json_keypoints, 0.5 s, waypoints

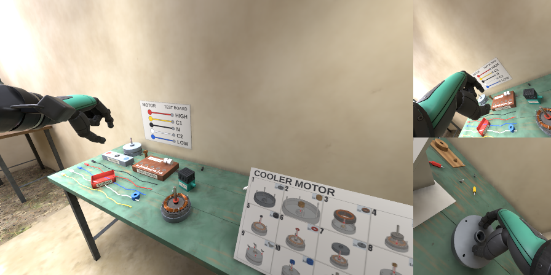R 272 -665 863, 1 0 -100, 94 -33 0, 48, tips 15 15 124, 24 78 125, 6 78 125, -10 40 66, -21 39 60. L 516 217 1240, 56 -10 -82, -81 14 -57, 19, tips 15 -23 124, 15 -71 125, 7 -43 74, -10 -41 66, -21 -39 60. Base. Camera 136 -8 1367, 93 -9 -37, -9 -100 1
{"right": {"points": [271.5, -665.3, 982.6, 239.9, -653.4, 862.4, 304.4, -676.3, 862.7], "thumb": [14.8, 14.8, 124.3], "index": [23.8, 78.0, 125.5], "middle": [6.2, 78.5, 125.1], "ring": [-9.9, 40.2, 66.5], "little": [-21.4, 39.0, 60.0]}, "left": {"points": [449.3, 228.4, 1339.1, 500.5, 219.5, 1229.3, 531.8, 213.9, 1251.1], "thumb": [14.9, -23.5, 124.3], "index": [15.5, -70.6, 125.4], "middle": [6.6, -43.4, 74.1], "ring": [-9.6, -40.5, 65.7], "little": [-21.4, -38.7, 59.6]}, "base": [0.0, 0.0, 0.000]}

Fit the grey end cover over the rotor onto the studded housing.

{"right": {"points": [270.8, -665.2, 983.4, 253.9, -658.6, 863.3, 289.6, -671.3, 863.5], "thumb": [14.9, 32.2, 124.4], "index": [23.9, 63.8, 125.6], "middle": [6.2, 65.8, 125.2], "ring": [-9.8, 40.2, 66.8], "little": [-21.0, 38.3, 59.5]}, "left": {"points": [449.7, 228.2, 1339.2, 500.9, 219.3, 1229.3, 532.2, 213.8, 1251.1], "thumb": [15.1, -24.0, 124.3], "index": [15.4, -69.6, 125.3], "middle": [6.6, -43.5, 74.3], "ring": [-9.7, -40.6, 65.5], "little": [-21.2, -38.6, 59.7]}}
